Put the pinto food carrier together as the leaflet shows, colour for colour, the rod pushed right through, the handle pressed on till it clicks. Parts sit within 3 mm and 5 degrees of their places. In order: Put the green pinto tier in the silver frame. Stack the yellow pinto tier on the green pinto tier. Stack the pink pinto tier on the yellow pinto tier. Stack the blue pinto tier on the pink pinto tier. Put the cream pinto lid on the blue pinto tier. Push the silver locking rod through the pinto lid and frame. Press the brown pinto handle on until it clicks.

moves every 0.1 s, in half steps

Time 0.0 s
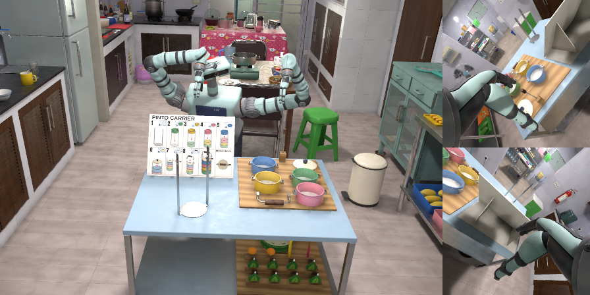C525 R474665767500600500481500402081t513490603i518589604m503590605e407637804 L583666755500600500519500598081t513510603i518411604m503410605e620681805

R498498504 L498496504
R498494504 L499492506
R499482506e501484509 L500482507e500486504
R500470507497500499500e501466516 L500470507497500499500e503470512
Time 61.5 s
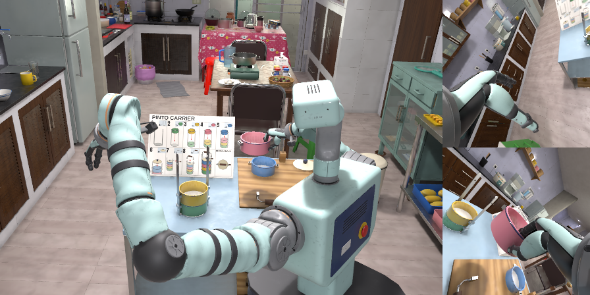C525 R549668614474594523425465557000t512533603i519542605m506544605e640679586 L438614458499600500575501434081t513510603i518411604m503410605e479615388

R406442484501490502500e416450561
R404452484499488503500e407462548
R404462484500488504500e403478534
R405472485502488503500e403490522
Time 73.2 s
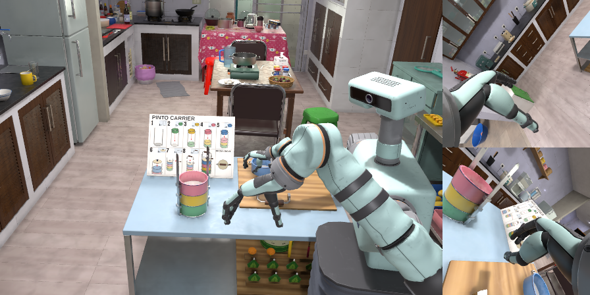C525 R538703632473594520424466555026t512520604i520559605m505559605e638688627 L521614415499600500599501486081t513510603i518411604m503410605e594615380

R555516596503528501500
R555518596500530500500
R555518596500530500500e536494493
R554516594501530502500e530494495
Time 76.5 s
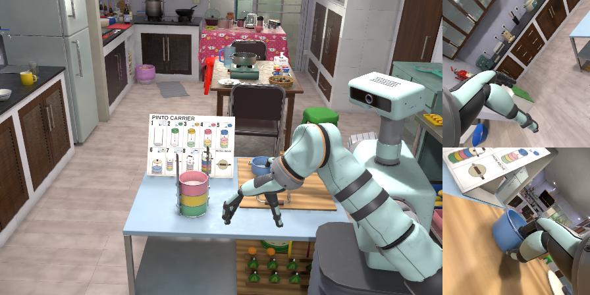C525 R564735682486594532461465585006t513528604i520546606m505546605e648694620 L521614415499600500599501486081t513510603i518411604m503410605e594615380

Rt500503501m500495500
Rt500504500i499499499
Rt501514495i497492497m499495497
Rt504527487i496486494m498489492
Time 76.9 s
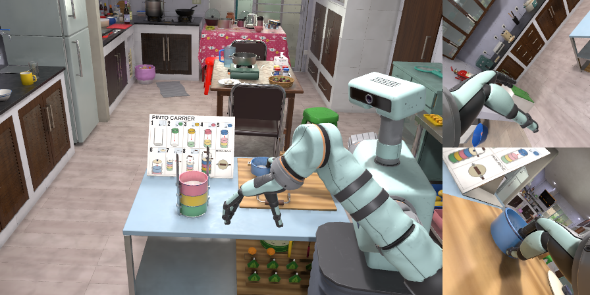C525 R564734682486594532461465585001t512529605i520543605m505543606e648694620 L521614415499600500599501486081t513510603i518411604m503410605e594615380

Rt506535479i495482491m498483488
R501482502
R503462501501500502500t505534480i496481490m496482489
R502444499m497482488
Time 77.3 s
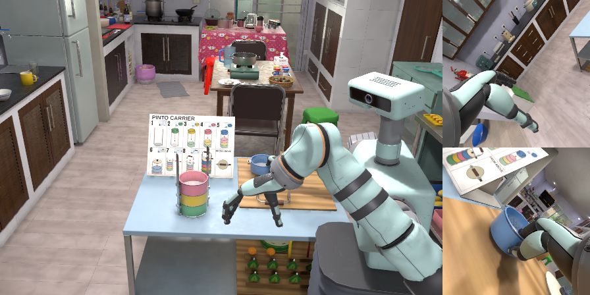C525 R564731682486594532461465585000t512532604i520542605m506543605e649693621 L521614415499600500599500486081t513510603i518411604m503410605e594615380

R502430499i494482491e509474518
R502422499e509468521
R502426499
R502454499t507535479i494484491
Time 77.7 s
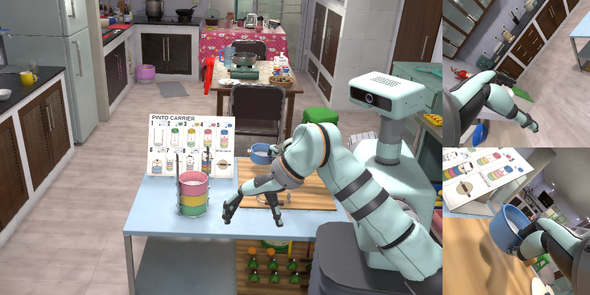C525 R564716682485594532461465585000t511531604i520540605m506543605e651687624 L521614415499600500599501486081t513510603i518411604m503410605e594615380

hold
hold
hold
hold
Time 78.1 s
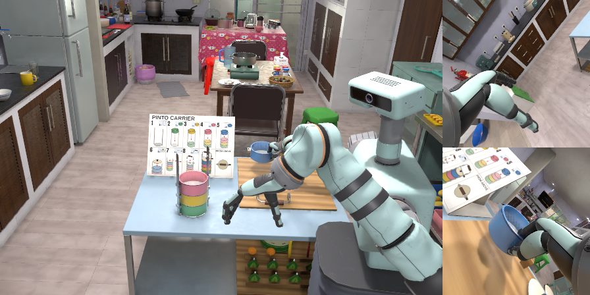C525 R564715682486594532461465585000t511531604i520540605m506543605e651687625 L521614415499600500599501486081t513510603i518411604m503410605e594615380

hold
hold
Ri494485492m497481487
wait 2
R490480485501496502500
R476462470500494500500
R463444457498490501500
